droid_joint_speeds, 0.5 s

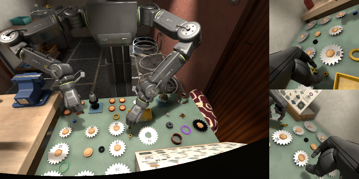R joints 65 64 -90 121 40 -48 61, 470 -185 931, -3 12 -99, 97 26 1, 10, tips 13 23 105, 13 55 105, 5 37 62, -9 34 55, -18 33 50. L joints 87 28 -126 91 63 -17 42, 522 48 862, -9 -8 -99, -71 70 1, 11, tips 12 -23 105, 12 -56 105, 5 -37 62, -9 -34 56, -18 -34 49. Torso joints 790. Base. Camera 886 23 1404, -74 9 -66, 12 99 0

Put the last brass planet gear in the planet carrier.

[0.01, 0.00, 0.00, 0.00, 0.01, 0.00, -0.01, 0.87, 0.000, 0.000, 0.000, 0.000, 0.000, 0.000, 0.000, 0.000, 0.000, 0.000, 0.000, 0.000, 0.000, 0.000, 0.000, -0.01, 0.00, 0.02, 0.00, 0.01, 0.00, -0.02, 0.86, 0.000, 0.000, 0.000, 0.000, 0.000, 0.000, 0.000, 0.000, 0.000, 0.000, 0.000, 0.000, 0.000, 0.000, 0.000, -0.003, 0.000, 0.000, 0.000]
